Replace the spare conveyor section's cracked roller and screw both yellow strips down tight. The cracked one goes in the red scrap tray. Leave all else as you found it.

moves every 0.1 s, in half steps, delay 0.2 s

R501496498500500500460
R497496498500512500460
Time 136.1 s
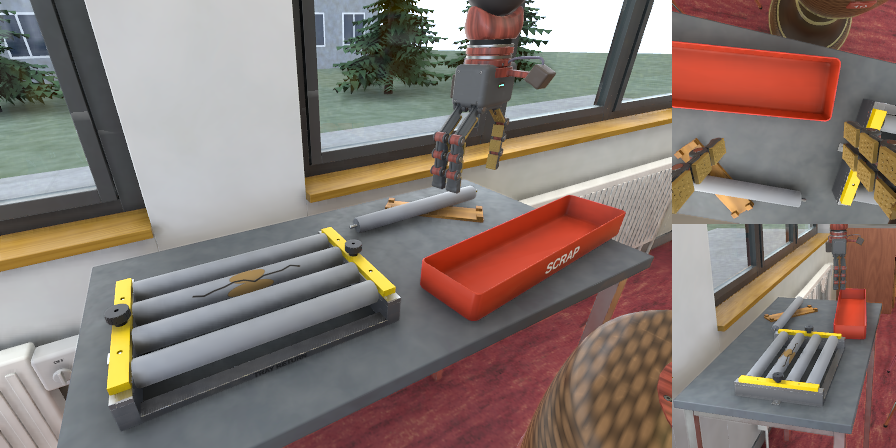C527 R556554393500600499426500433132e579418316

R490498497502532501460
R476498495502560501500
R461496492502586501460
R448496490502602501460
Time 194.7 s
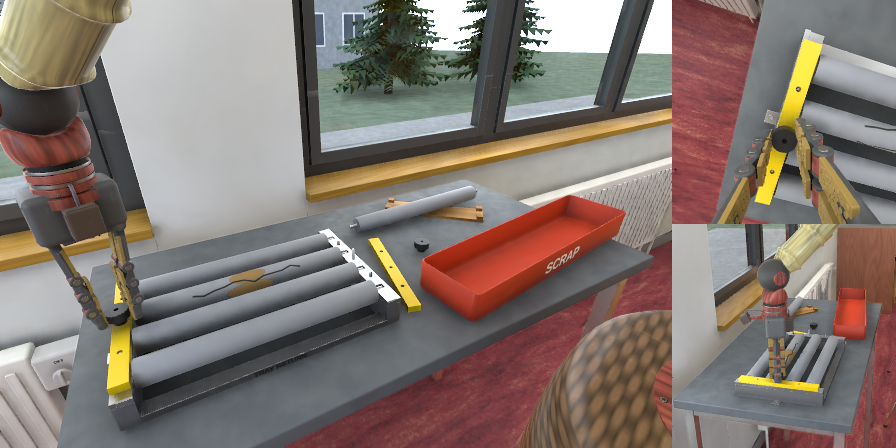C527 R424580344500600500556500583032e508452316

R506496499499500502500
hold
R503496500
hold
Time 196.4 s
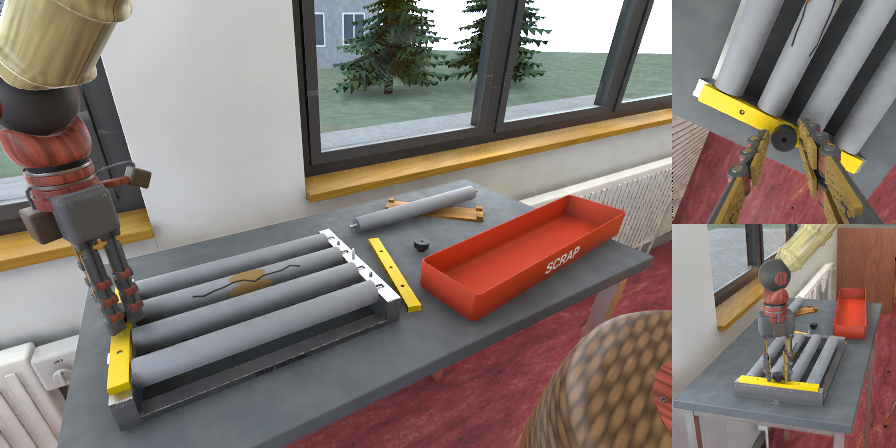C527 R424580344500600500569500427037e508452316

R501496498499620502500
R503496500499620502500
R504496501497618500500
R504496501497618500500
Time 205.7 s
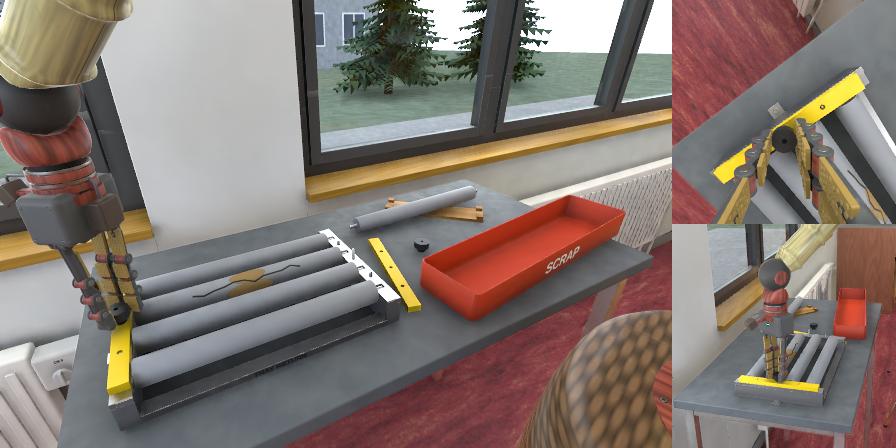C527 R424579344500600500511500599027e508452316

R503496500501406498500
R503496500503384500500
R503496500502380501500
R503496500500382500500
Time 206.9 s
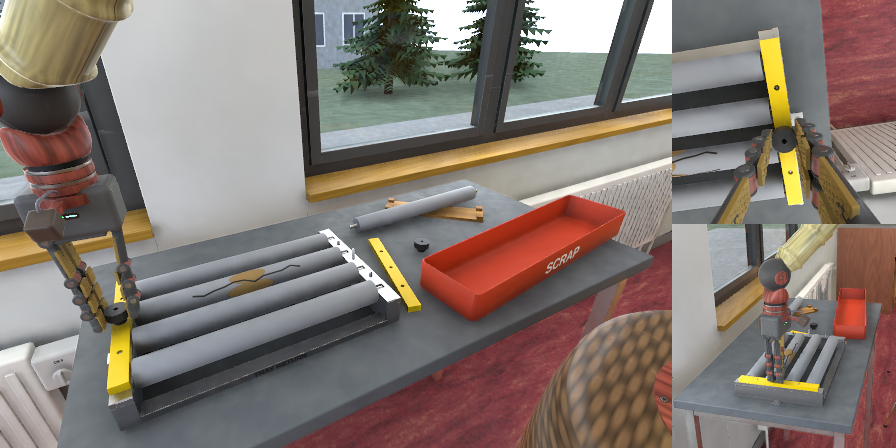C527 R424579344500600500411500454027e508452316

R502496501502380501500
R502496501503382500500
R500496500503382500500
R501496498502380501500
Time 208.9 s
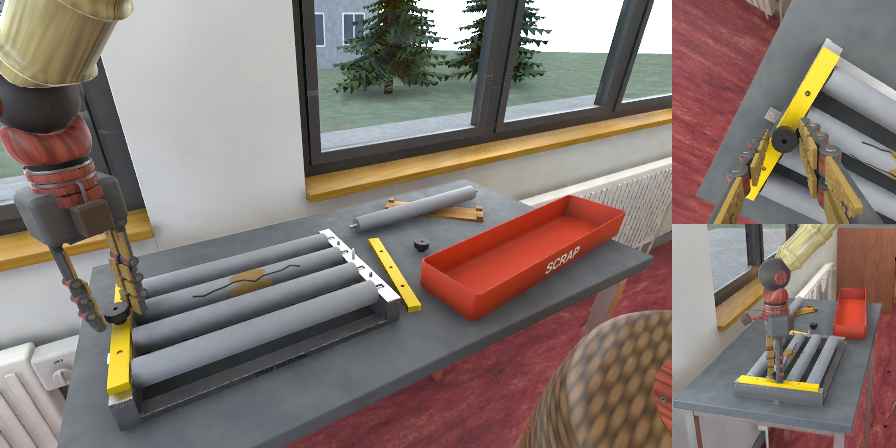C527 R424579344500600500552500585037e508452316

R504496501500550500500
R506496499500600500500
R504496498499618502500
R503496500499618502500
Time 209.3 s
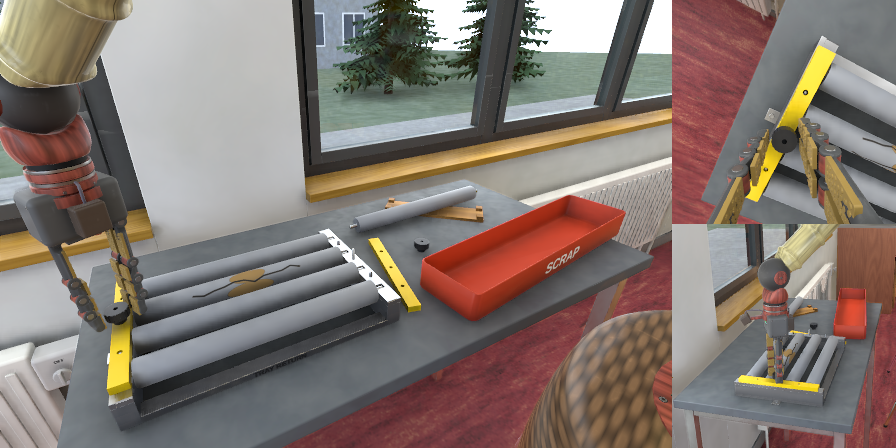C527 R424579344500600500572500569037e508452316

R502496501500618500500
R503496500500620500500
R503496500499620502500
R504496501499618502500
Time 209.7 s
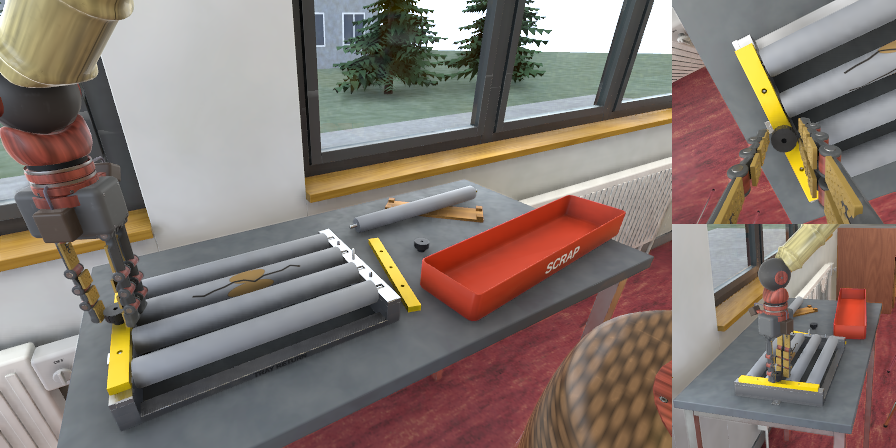C527 R424579344500600500599500487037e508452316

R504496501499618502500
R503496500498620499500
R503496500498620499500
R503496500499618502482
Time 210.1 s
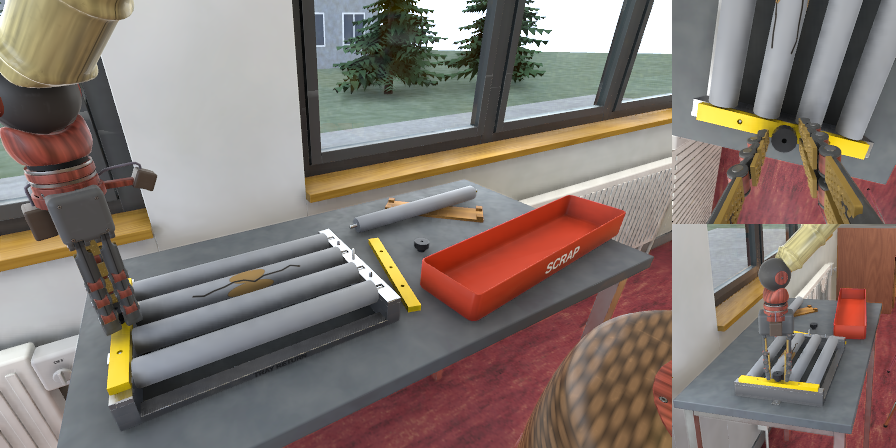C527 R424579344500600500552500414037e508452316

R503496500499618502500
R503494500500612500500
R503496500500570500500
R503498500500524500500
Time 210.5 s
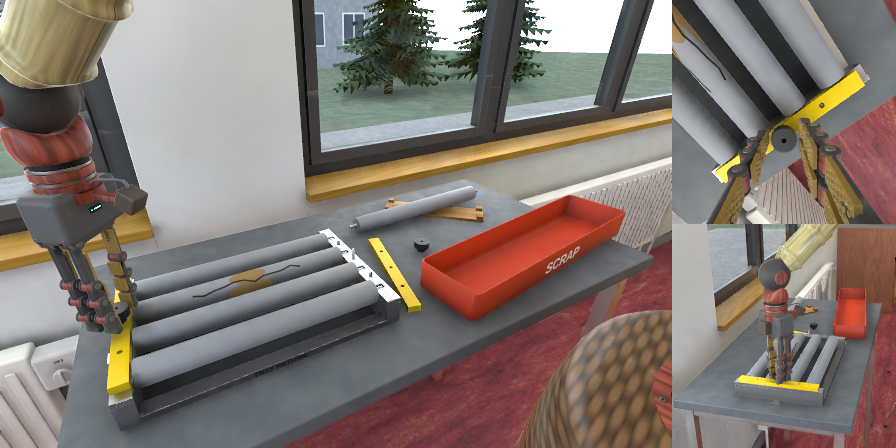C527 R424579344500600500466500406035e508452316

hold
hold
hold
hold
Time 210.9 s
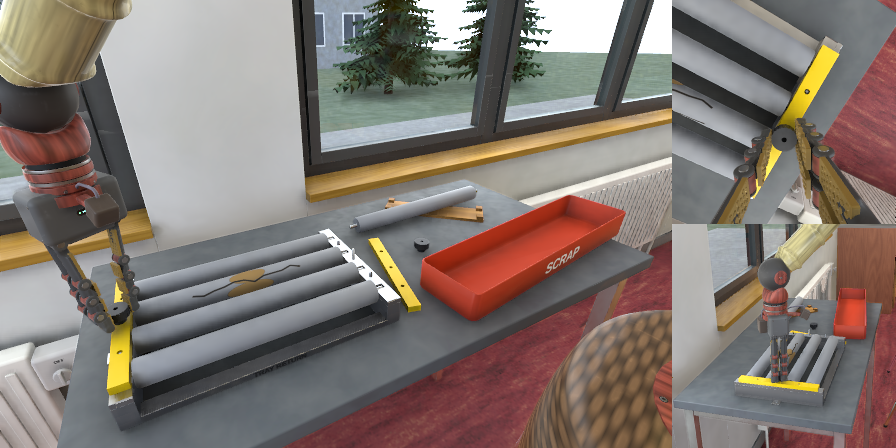C527 R424579344500600500447500415028e508452316

R503496500500450500500
R503494500500400500500
R503494500500384500500
R503494500500382500500
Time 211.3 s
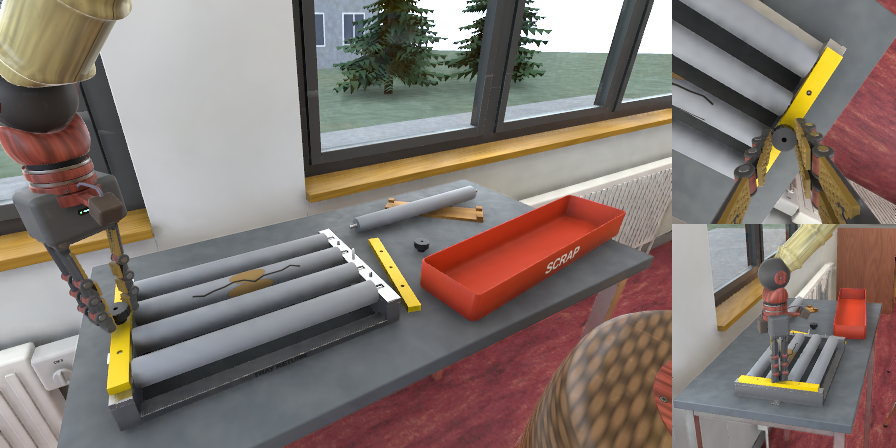C527 R424579344500600500460500408027e508452316

R503494500502380501500
R503492500502380501500
R503492500503382500500
R503492500503382500500
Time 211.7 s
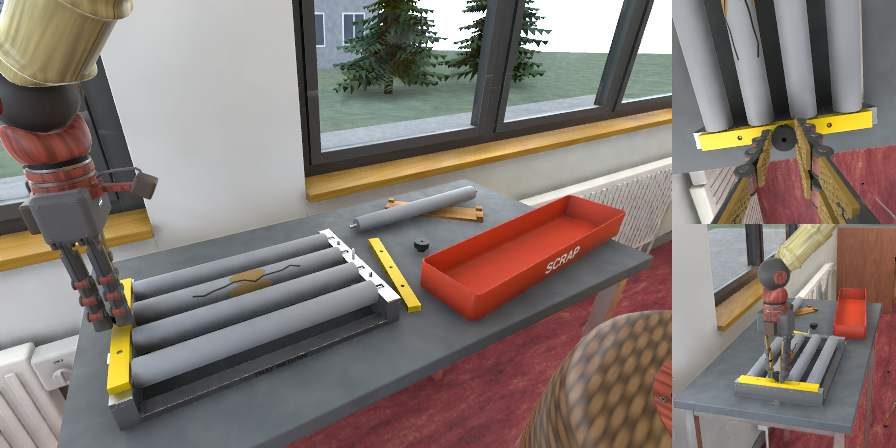C527 R424579344500600500546500411027e508452316

R503490500502380501500
R503490500502380501500
R503490500502382501500
R504492501502382501500
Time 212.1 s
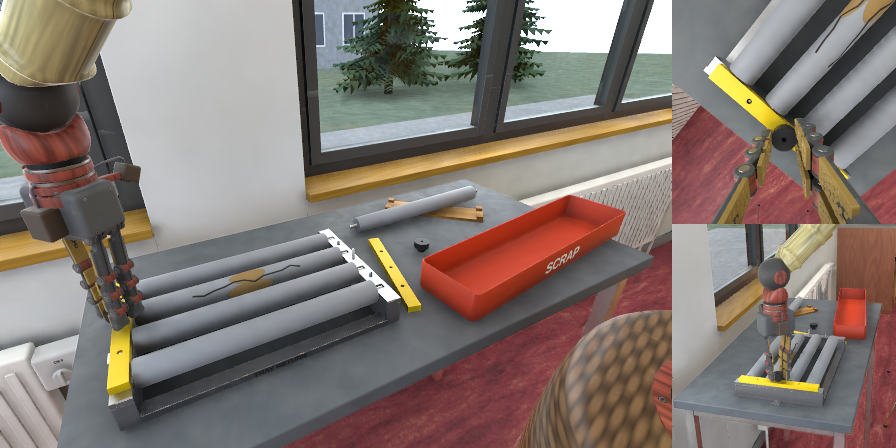C527 R424579344500600500600500492027e509451316

R504496501500380500500
R503496500501388498500
R503496500500432500500
R503496500500476500500
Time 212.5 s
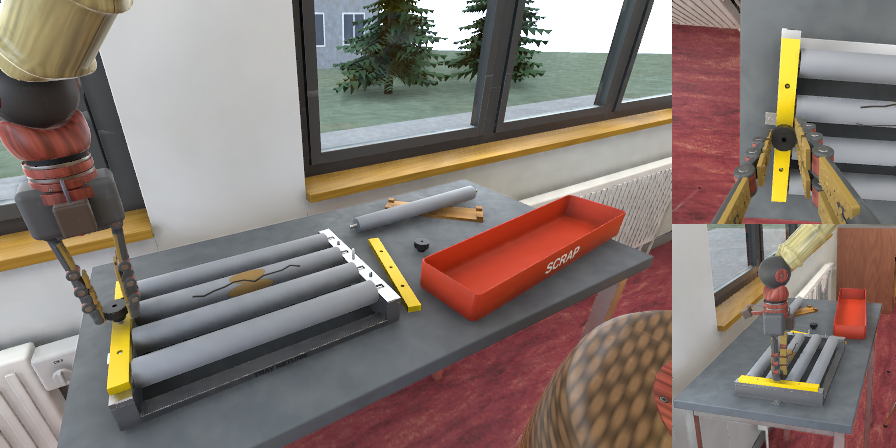C527 R424578344500600500576500565027e509451316

hold
hold
R503486500
R503474502
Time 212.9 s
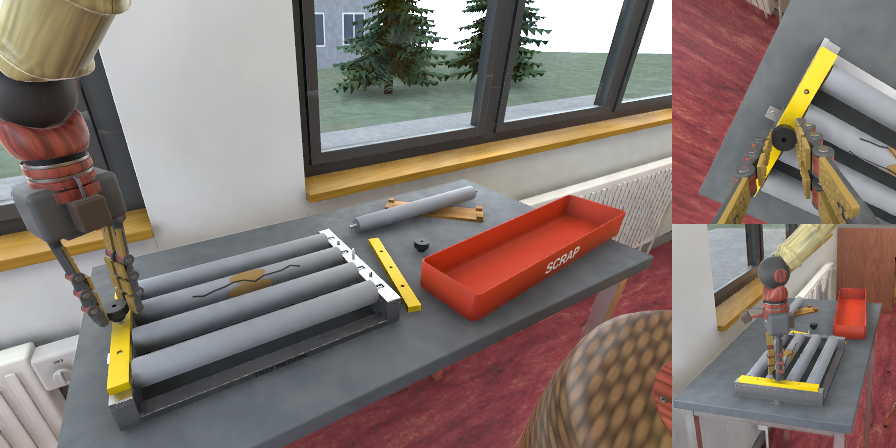C527 R424578344500600500553500585027e509451316

R504460508502502501500
R503456520500504500500
R499468546500512500500
R496486575500518500500
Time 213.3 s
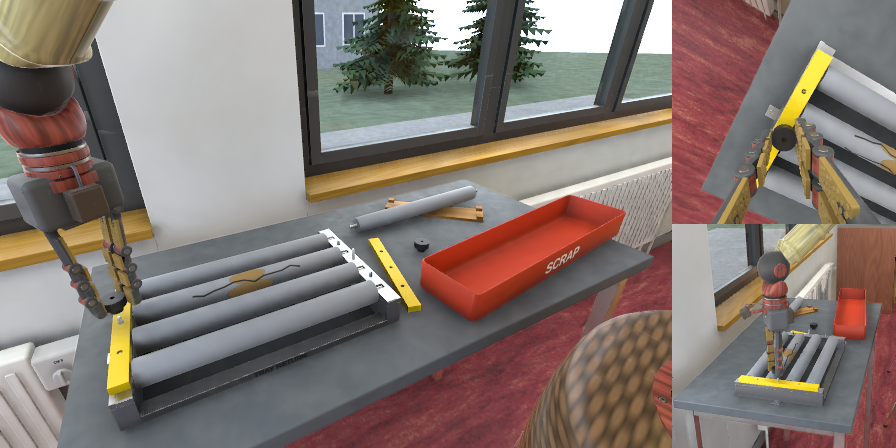C527 R424574345500600500553500585027e510449315

R496498603500526500500
R495498619499534502500
R497496623499540502500
R496494620502540501500
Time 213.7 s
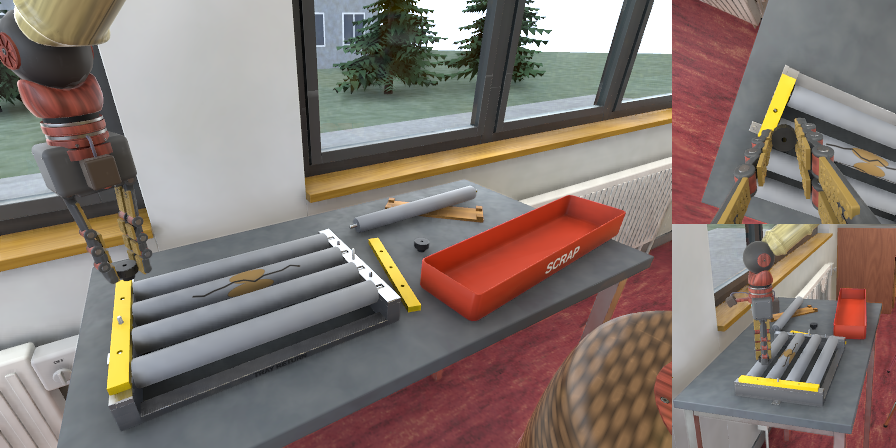C527 R423570360500600500564500577027e509452323

R498498611504536501500
R498506596503530500500
R498524569502520501500
R499546546502512501500
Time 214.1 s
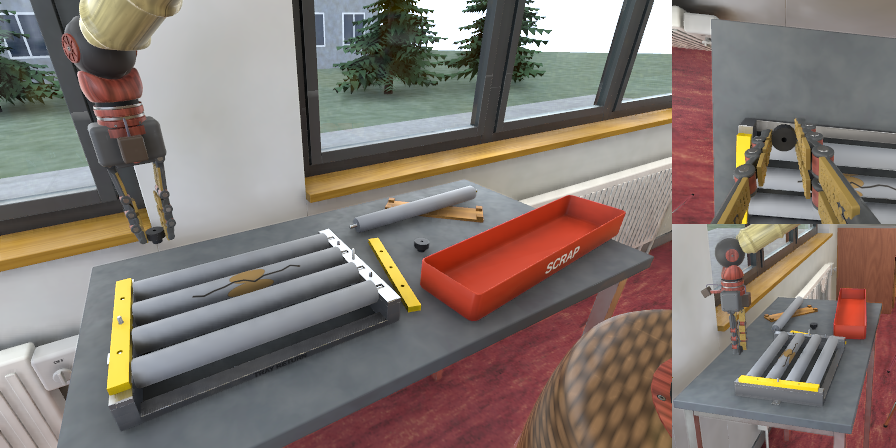C527 R421570386500600499583500555027e507462336

R502566521
R501576506
R502570497
R504554498
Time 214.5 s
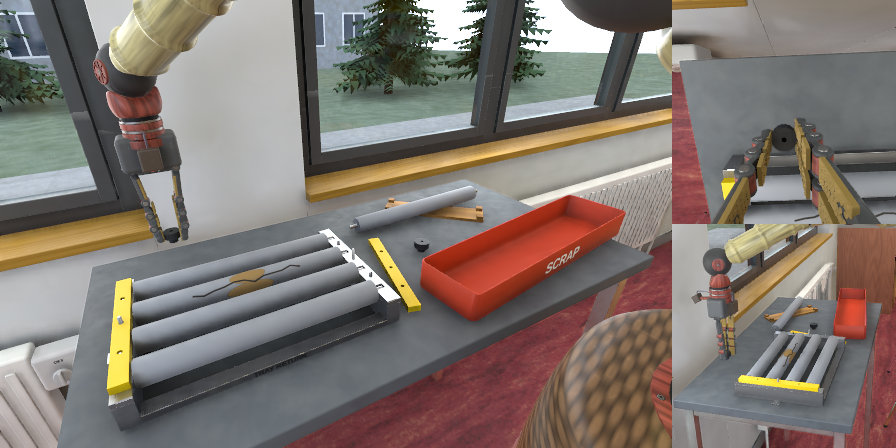C527 R420580398501600499589500546027e504474344

R503532500
R504520498500500503514
R504508498
hold
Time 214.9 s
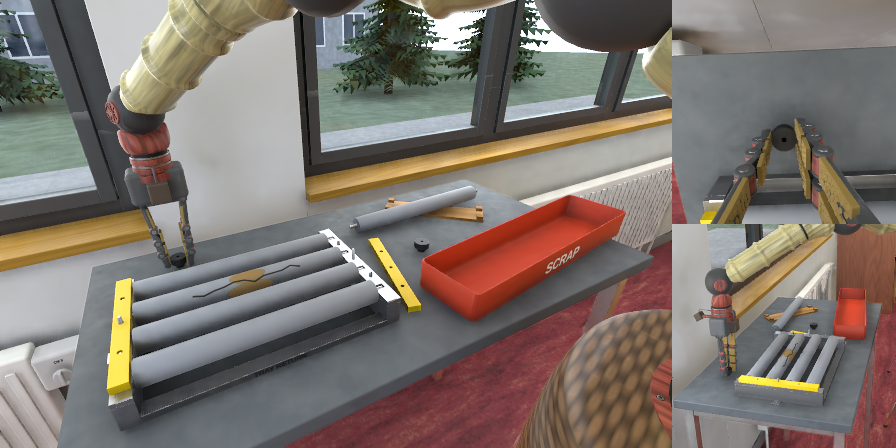C527 R420594398500600500589500546027e502480345

R503498500
hold
hold
hold
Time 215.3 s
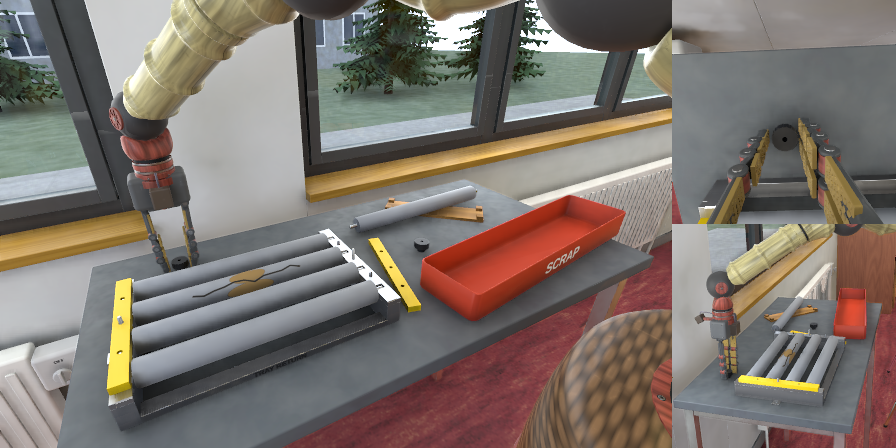C527 R420595398500600500589500546041e502481345

hold
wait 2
R504484501
R506468499
R504444498
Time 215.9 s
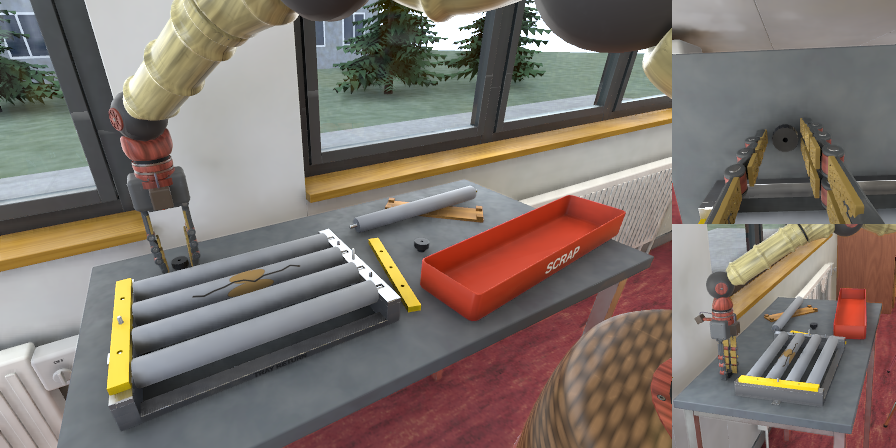C527 R420595398500600500589500546041e502481345

R504426498500502500493
R502412497500510500500
R504414491498522499500
R505432479498552499500
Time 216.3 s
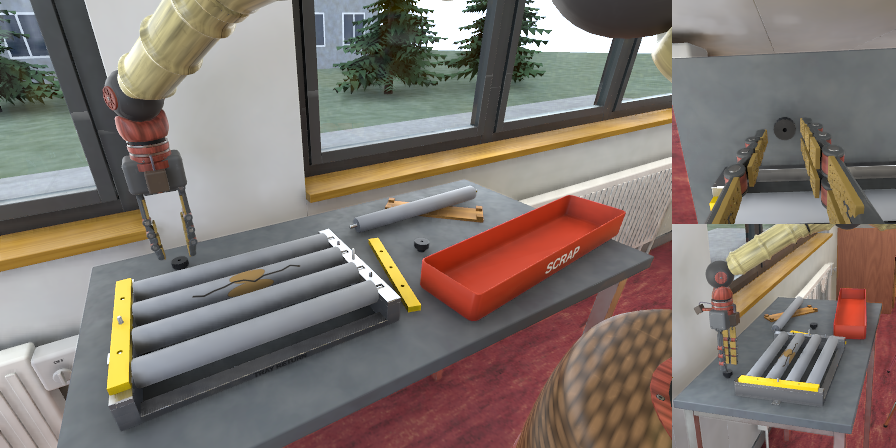C527 R420584398499600500589500546041e504475344

R506456467500582500500
R506480450500600500500
R506490436499608502500
R507496424497612500500
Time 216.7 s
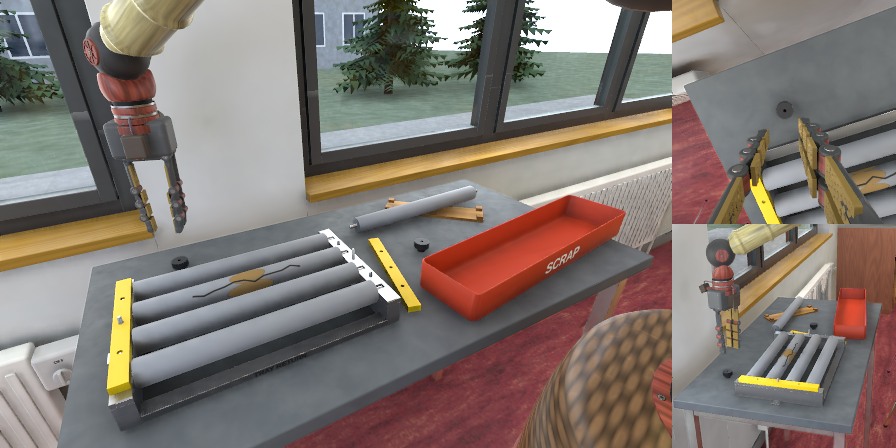C527 R421570392500600501600500500034e506464338

R509496418497612500500
R508496415500612500500
R510496416498612499500
R509496418497614500500
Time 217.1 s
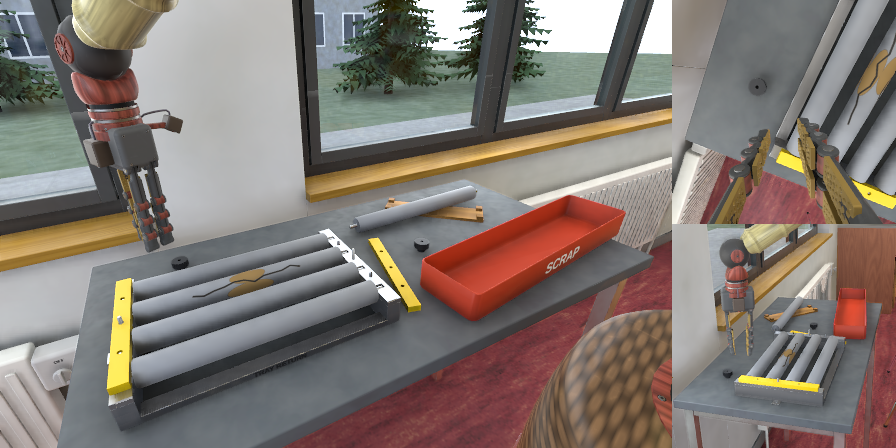C527 R422570378499600500574501433034e508458331

R509498418497614500500
R508496423497612500500
R508498430499612502500
R506504443499612502500
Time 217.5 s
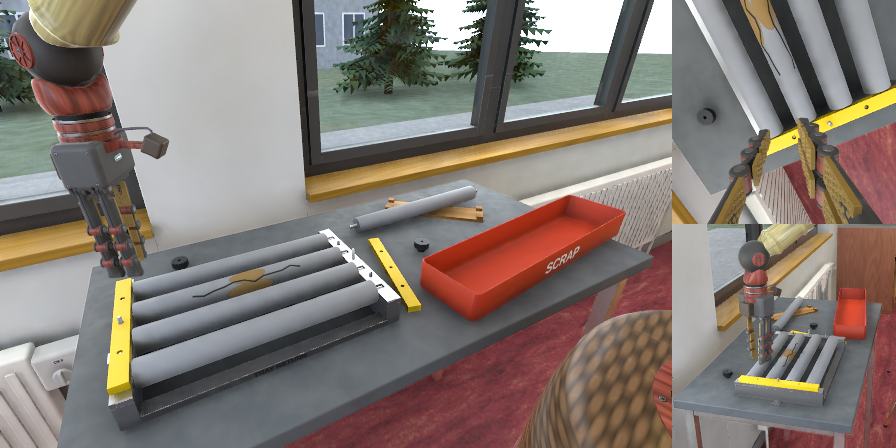C527 R423570357500600500488500401034e510450320

R507514456497606500500
R505516472497582500500
R504514483497554500500
R503506492499528502500
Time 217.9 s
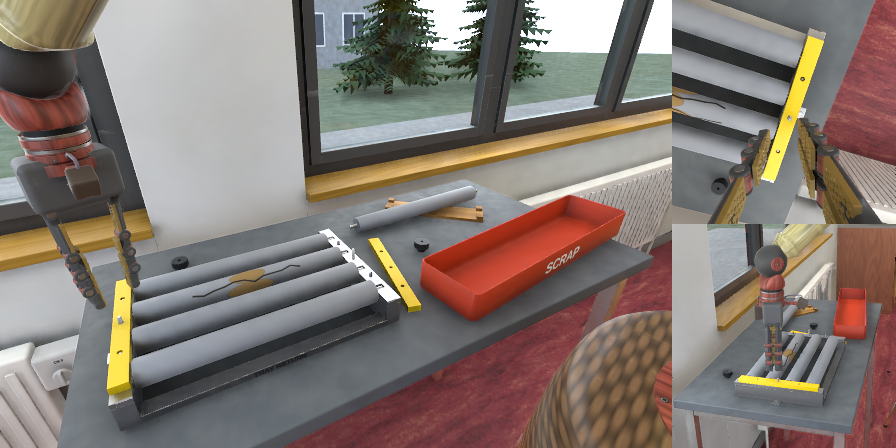C527 R424572346500600501421500439034e510449315

R502500497500508500500
hold
hold
R504504501
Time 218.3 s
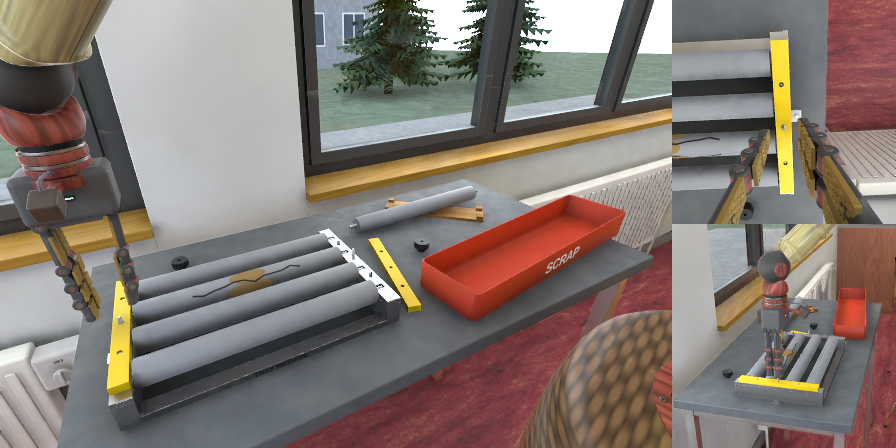C527 R424574344500600500411500454034e510450315

R504512501
R504524501
R503530500
R503530500
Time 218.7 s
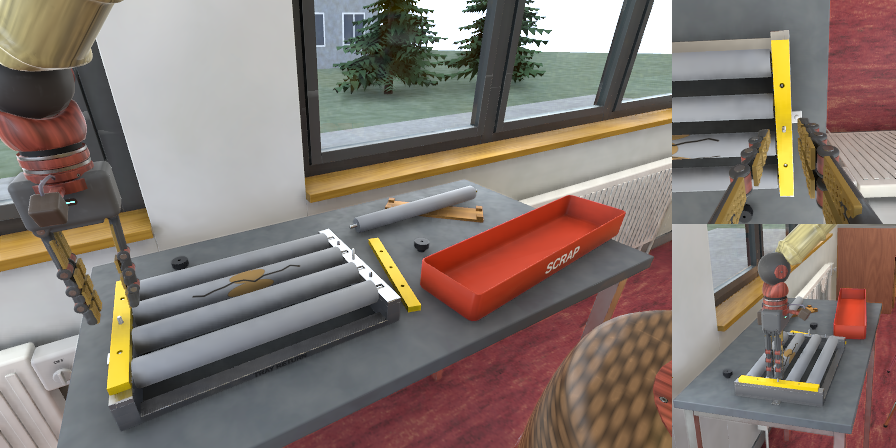C527 R424576344500600500411500454034e509450315

R503524500499500502478
R503514500
R503506500
R503498500
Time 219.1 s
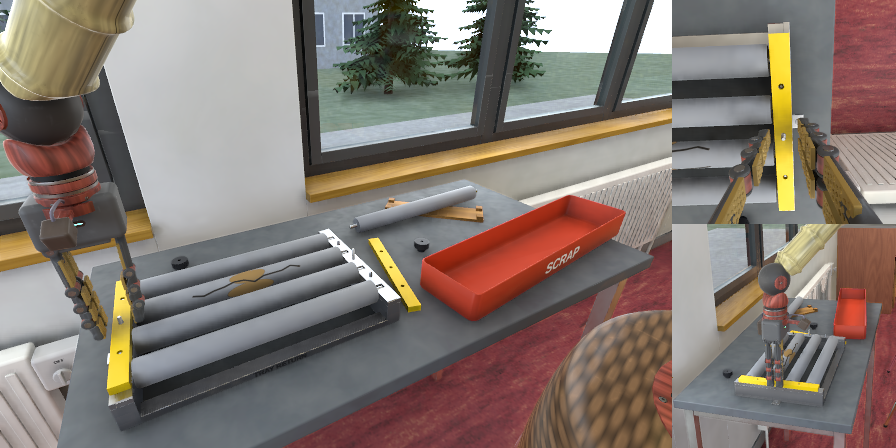C527 R424583344500600500411500454034e507454316

hold
hold
hold
hold
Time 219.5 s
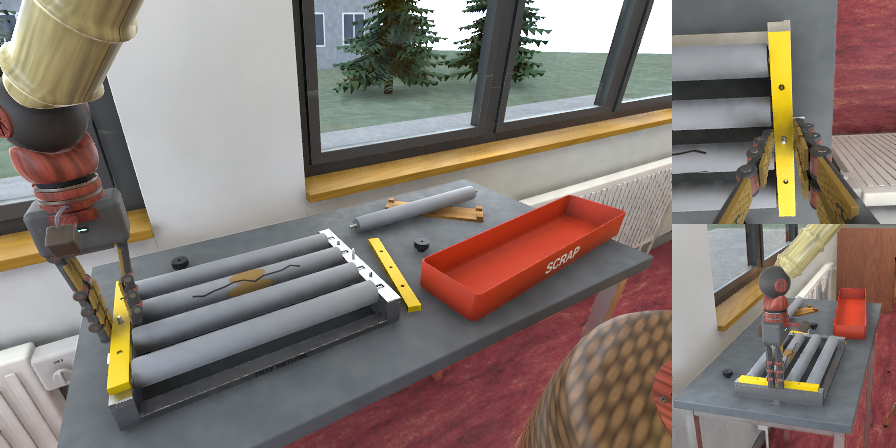C527 R424584344500600500411500454022e507454316

hold
R503496500
hold
R503492500
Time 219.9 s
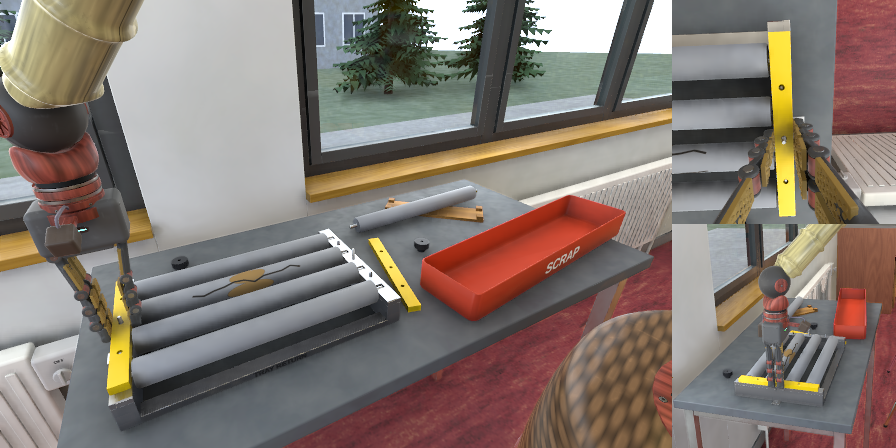C527 R424584344500600500411500454021e507454316

R503486500
R503476500
R503466500
R504456501
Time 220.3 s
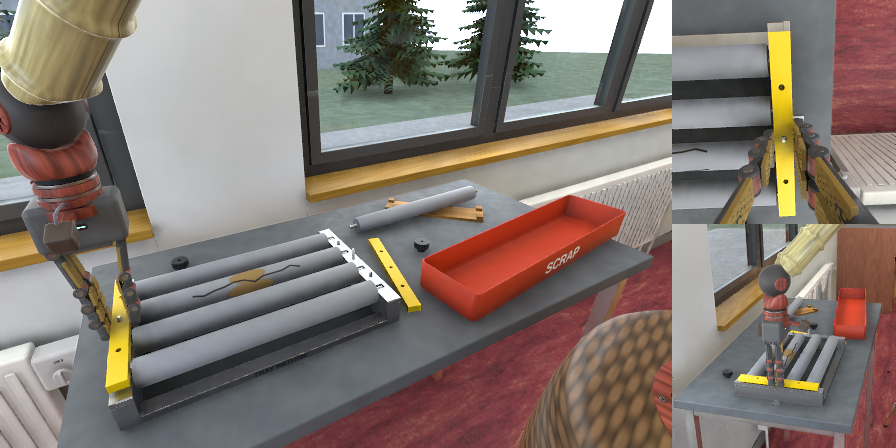C527 R424582344500600500411499454021e508453316

R506448499501502498500
R509444494500510500500
R519448484500522500500
R540466467500548500500
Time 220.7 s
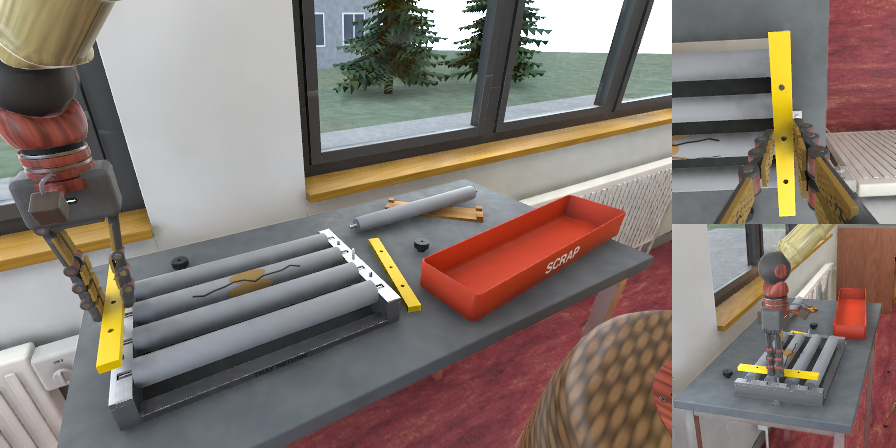C527 R424574344500600500411500455021e510450315

R563484449498574499500
R582494433498590499500
R591494423498598499500
R597496419498602499500
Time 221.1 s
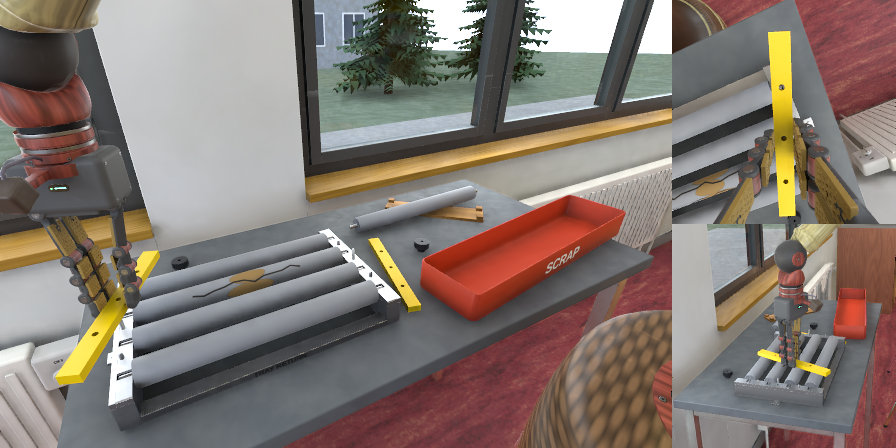C527 R436568334500600500400500506021e521439308

R594500422497602500500
R579506436498596499500
R562516451498584499500
R536538469498556499500
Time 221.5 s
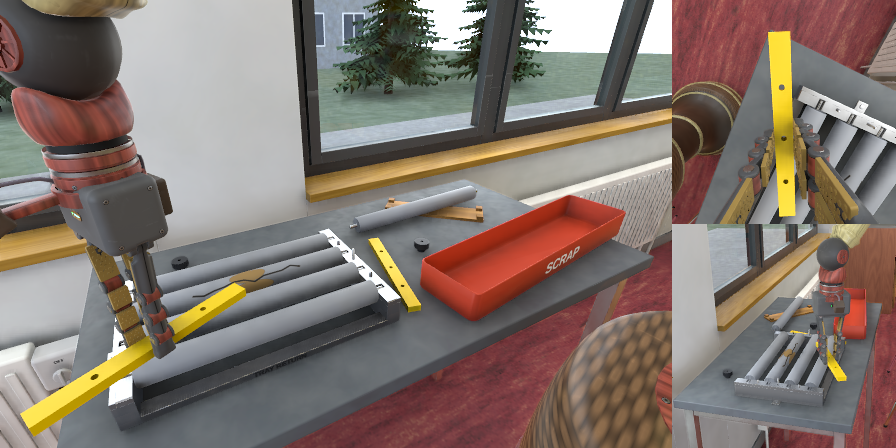C527 R454568319499600501425499566021e531431302

R519560484498530499500
R509578494498512499500
R503580500499504502500
R504570501
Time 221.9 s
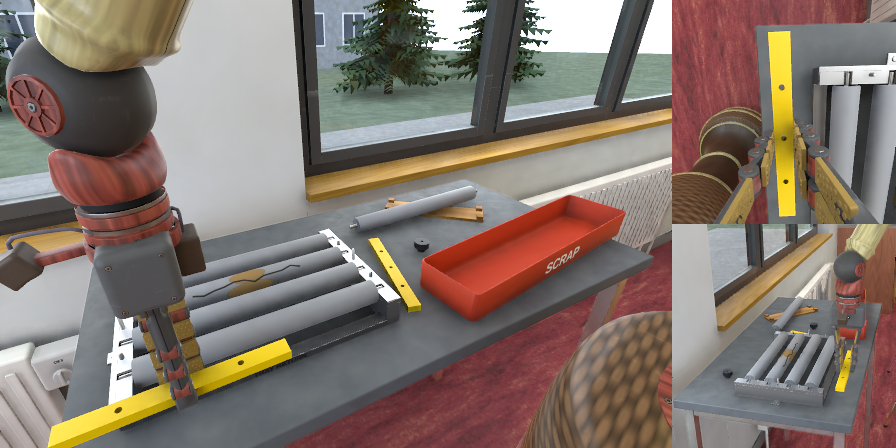C527 R461581313501600500454500589021e530434300

R504554501
R503534500
R503520500502500501513
R501508498
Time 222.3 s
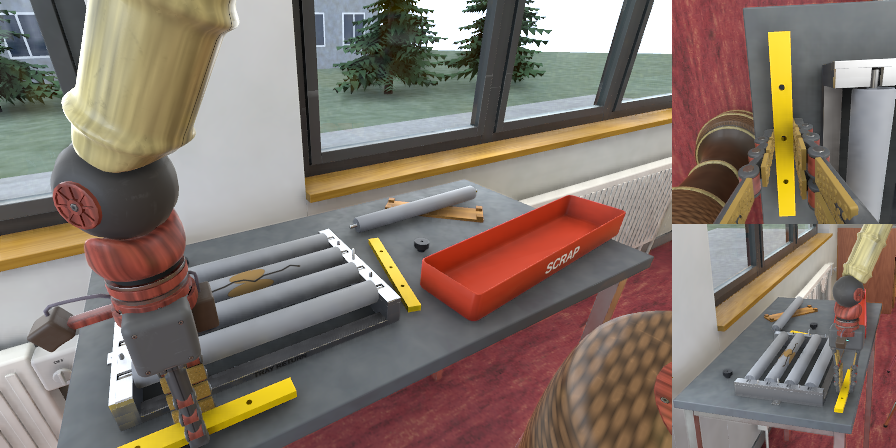C527 R461595313500600500454501589021e523441301

R503502500
hold
hold
hold
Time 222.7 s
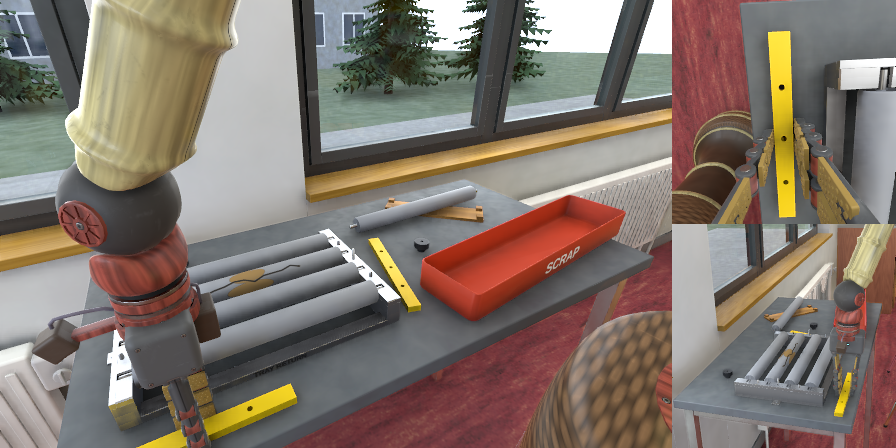C527 R461596313500600500454500589032e522441301

hold
hold
hold
R503490500
R503476500
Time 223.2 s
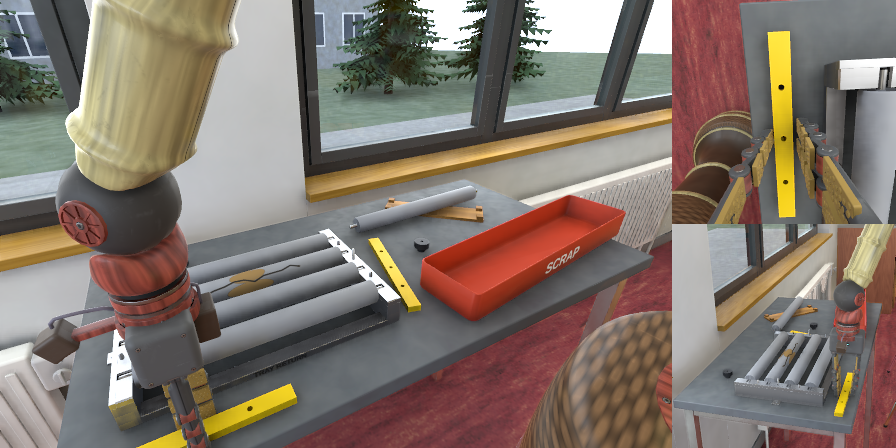C527 R461596313500600500454500589033e522441301

R503450500
R504426501499500502513
R503412502
R504412508
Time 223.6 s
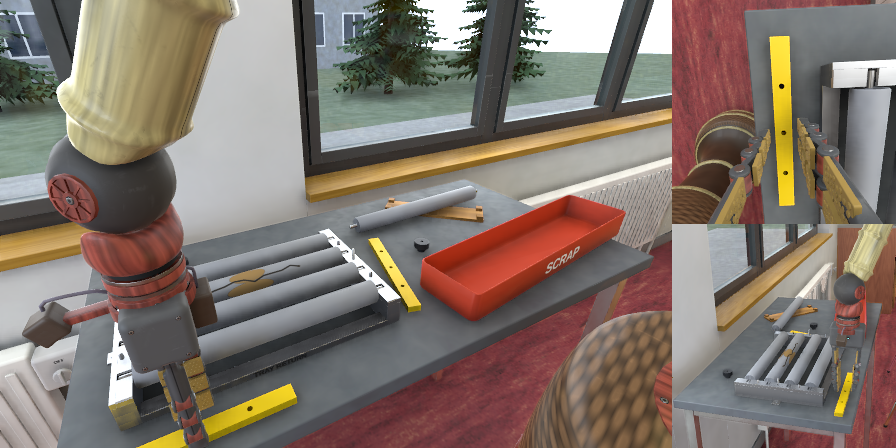C527 R461587313499600500454500589034e528436300

R501424530
R502446556
R503470586
R504486608
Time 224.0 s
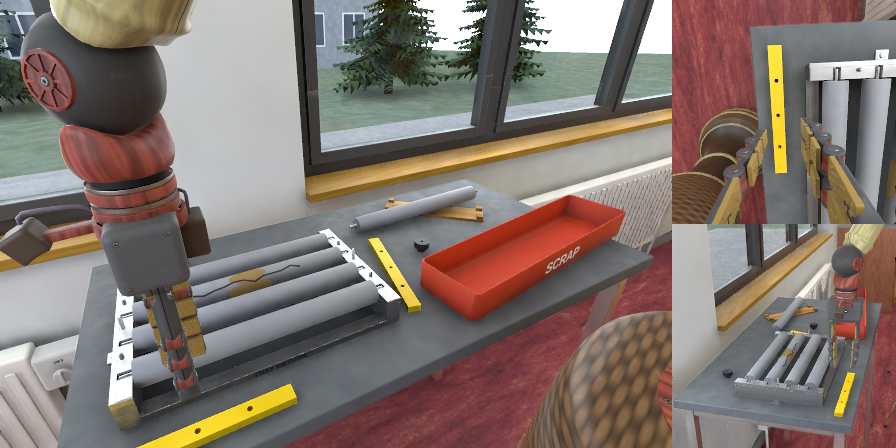C527 R461571319499600500454500589047e536429301

R506494619501500498500
R504496623
R505498621
R506496619
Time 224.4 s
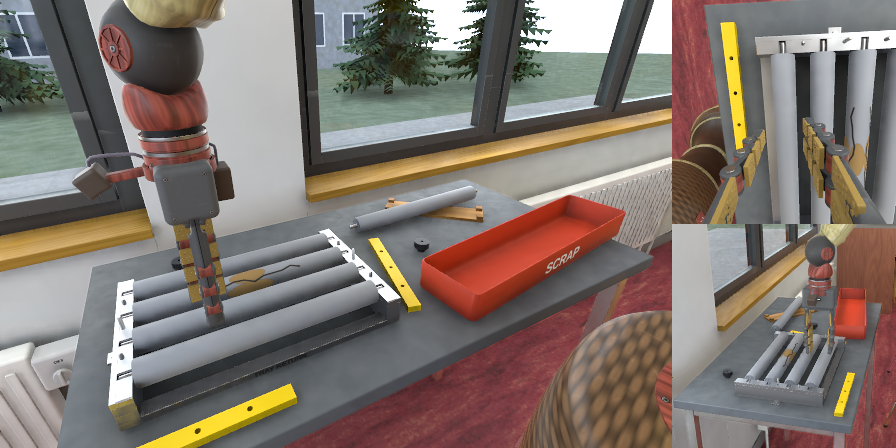C527 R461570344500600499454501589047e535432312

R506496609
R504496591
R505502562
R503504537
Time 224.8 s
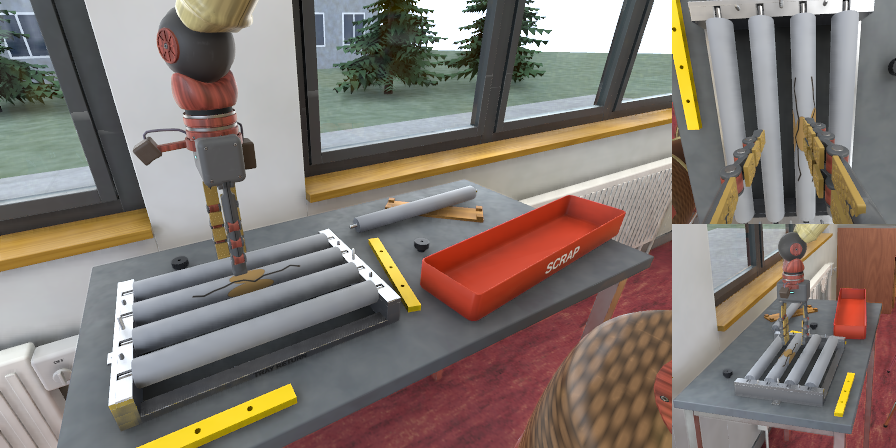C527 R462570367500600499454501589047e533436323

R503502517
hold
hold
hold
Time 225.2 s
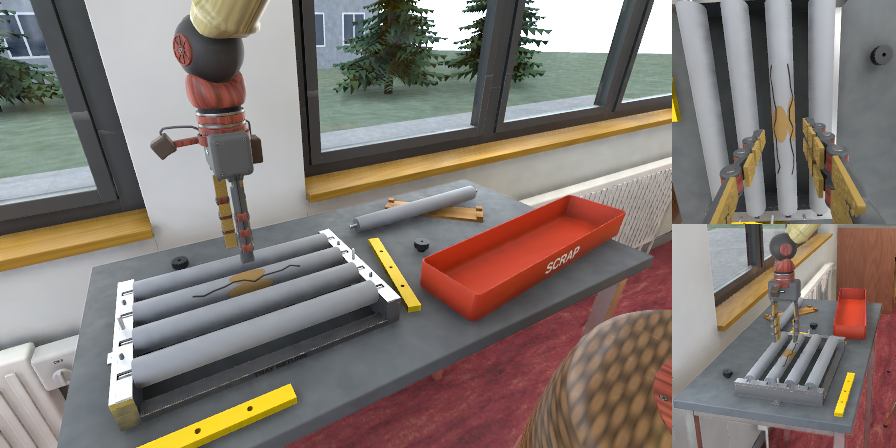C527 R462571373500600499454501589047e532437326

R503506500
R504518498
R504534498
R503546500
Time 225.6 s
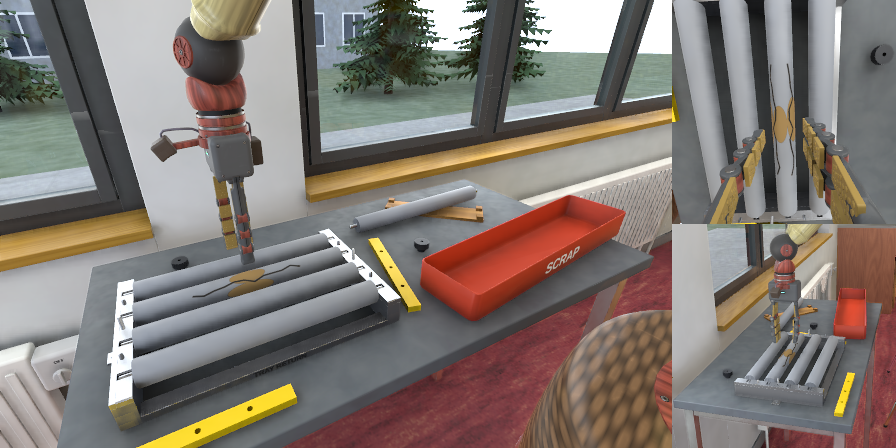C527 R462572372500600500454500589047e532437326

R503550500
R503544500
R504534501
R504526501502500501480
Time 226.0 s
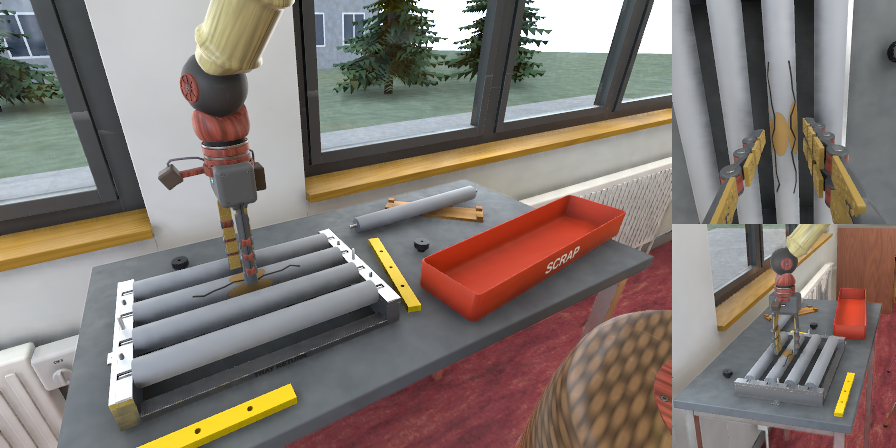C527 R462584372500600500454501589047e527443329

R504516498
R501508498
hold
R503498500
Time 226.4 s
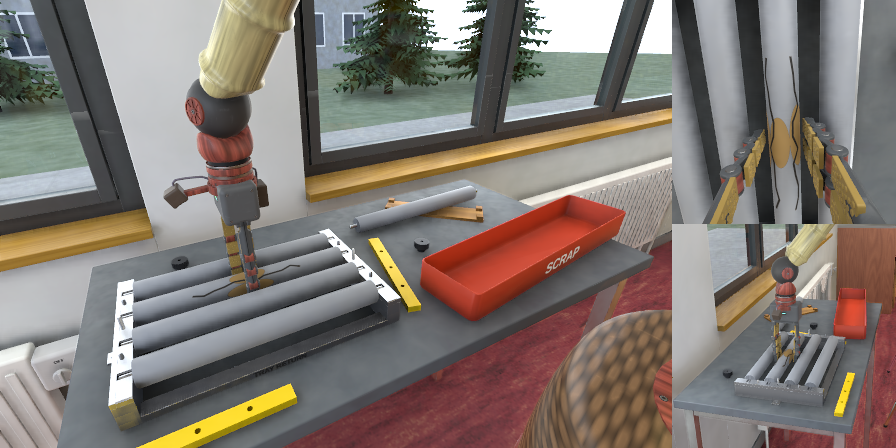C527 R462588372500600500454500589044e526445330

hold
hold
hold
hold
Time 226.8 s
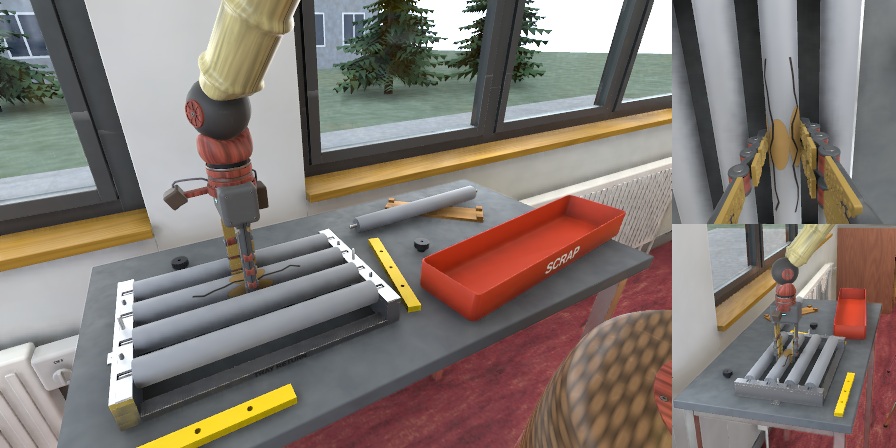C527 R462589372500600500454500589036e525446330

R503490500
R503484500
R503470500
R504458501
